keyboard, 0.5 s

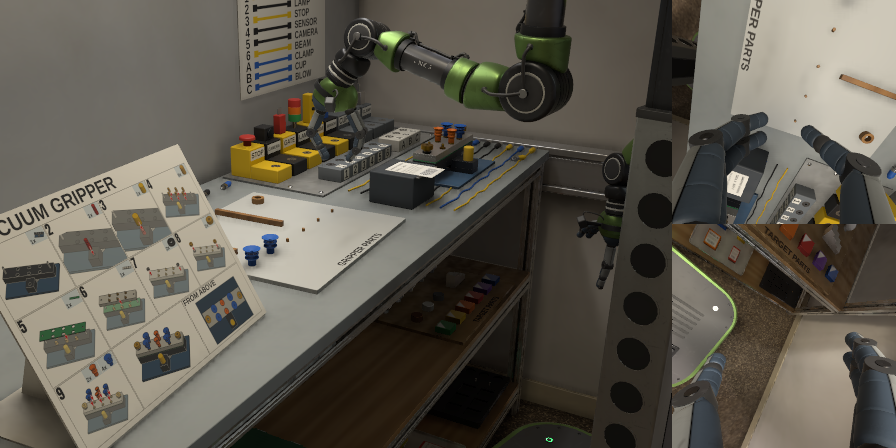R 610 719 1706, -14 87 48, -4 -49 87, 126, tips 0 -75 146, 12 74 147, -12 74 147. L 7 423 1540, 6 100 -1, -97 6 23, 36, tips 0 28 146, 12 -26 147, -12 -26 147. Base. Camera 1440, 0 35 94, 100 -1 0

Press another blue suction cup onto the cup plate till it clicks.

L> a70 f1 s95 q15 l1 x1
